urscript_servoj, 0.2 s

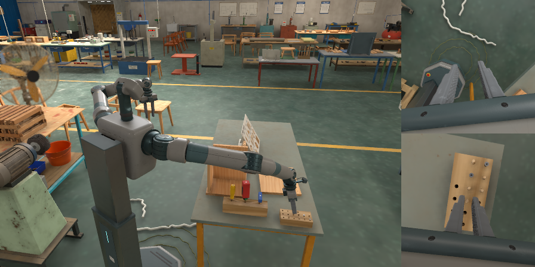R joints 79 62 -118 54 -84 48 -123, 604 -751 85, 13 -22 -97, -87 -50 0, 16. L joints 107 64 -96 104 -81 97 115, 557 417 417, 0 0 -100, 96 -26 0, 42. Torso joints 816. Base. Camera -733 -1131 1220, 70 57 -44, 63 -78 -1
servoj([1.3810, 1.0737, -2.0658, 0.9395, -1.4742, 0.8307, -2.1549]) # right
rq_move(223) # right
servoj([1.8646, 1.1187, -1.6745, 1.8221, -1.4052, 1.6942, 2.0107]) # left
rq_move(172) # left
set_torso([0.816])
set_base([0.000, 0.000, 0.0000])

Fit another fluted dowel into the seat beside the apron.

servoj([1.3775, 1.0711, -2.0661, 0.9369, -1.4764, 0.8226, -2.1495]) # right
servoj([1.8643, 1.1180, -1.6746, 1.8209, -1.4050, 1.6943, 2.0102]) # left
set_base([0.000, 0.000, 0.0005])
